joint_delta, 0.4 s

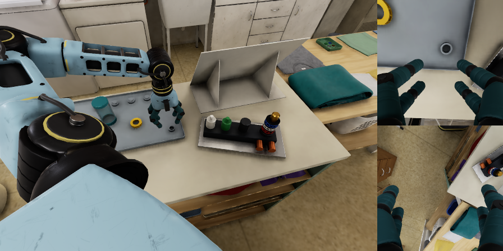R joints 138 7 -139 35 -33 110 108, 540 -178 488, 0 0 -100, 0 100 0, 112, tips 19 -66 131, 19 66 131, -19 66 131, -19 -66 131. L joints 55 99 -72 123 -94 73 -1, 339 410 100, 0 -1 -100, 89 -46 0, 46, tips 19 31 131, 19 -31 131, -19 -31 131, -19 31 131. Torso joints 785. Base. Head 46 52. Camera 105 56 598, 43 44 -79, 72 -69 0

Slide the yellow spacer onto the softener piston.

R499500500500499499500500 L496616383388559371261499t500500501i500500500m500500500r500500500 B500500500 E500500
